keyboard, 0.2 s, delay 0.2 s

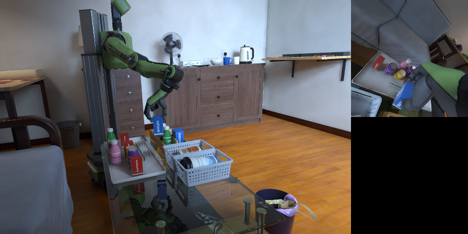R -98 268 1085, 6 98 17, -99 8 -11, 42, tips 16 18 124, 24 74 125, 6 75 125, -10 43 56. Base. Camera 903, -1 24 97, 100 4 0

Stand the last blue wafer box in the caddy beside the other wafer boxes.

> x15 B 0 0 4.4
